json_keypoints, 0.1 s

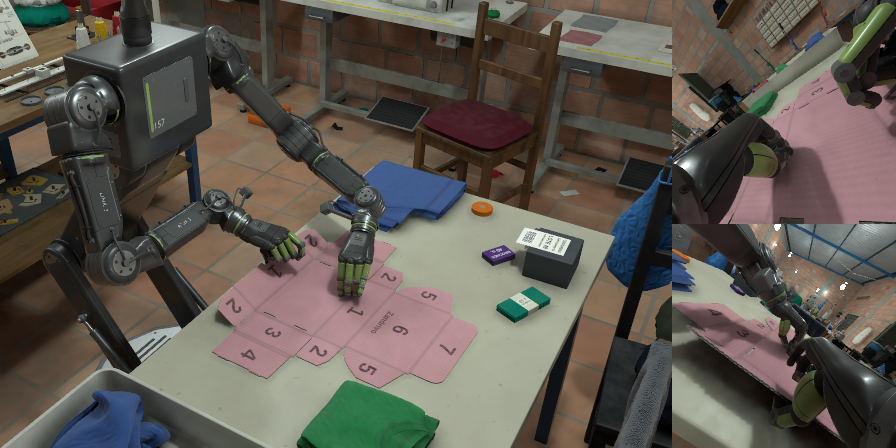R 382 37 30, 44 11 -89, 89 9 45, 29, tips 16 17 107, 16 77 107, 6 44 74, -10 40 66, -21 39 60. L 534 32 14, 9 -40 -91, -26 88 -41, 0, tips 15 -50 121, 20 -55 127, 4 -49 122, -12 -51 122, -27 -88 110. Base. Camera 1168 -1151 1059, -41 73 -54, 87 50 2
{"right": {"points": [329.0, 23.2, 136.5, 360.4, 34.5, 18.7, 403.6, 38.9, 40.6], "thumb": [16.0, 16.6, 106.6], "index": [16.3, 76.6, 107.3], "middle": [6.0, 43.9, 74.3], "ring": [-9.7, 40.2, 66.1], "little": [-21.3, 39.0, 59.9]}, "left": {"points": [522.8, 79.8, 123.0, 531.0, 40.6, 9.4, 536.1, 23.1, 17.6], "thumb": [14.7, -50.0, 121.0], "index": [20.4, -55.0, 126.6], "middle": [3.9, -49.2, 122.1], "ring": [-12.1, -50.7, 121.7], "little": [-27.5, -87.7, 109.7]}, "base": [0.0, 0.0, 0.000]}

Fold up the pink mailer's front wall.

{"right": {"points": [358.2, 17.3, 159.2, 388.1, 30.7, 41.3, 431.2, 33.4, 62.3], "thumb": [15.9, 17.5, 106.1], "index": [16.3, 76.7, 107.3], "middle": [6.0, 43.9, 74.4], "ring": [-9.7, 40.3, 65.3], "little": [-21.1, 39.1, 60.0]}, "left": {"points": [518.2, 79.9, 102.8, 522.3, 42.8, -11.7, 527.6, 25.1, -4.0], "thumb": [18.7, -68.5, 110.4], "index": [19.5, -34.9, 118.1], "middle": [4.2, -42.9, 121.1], "ring": [-12.1, -51.5, 121.8], "little": [-27.1, -88.9, 109.7]}}
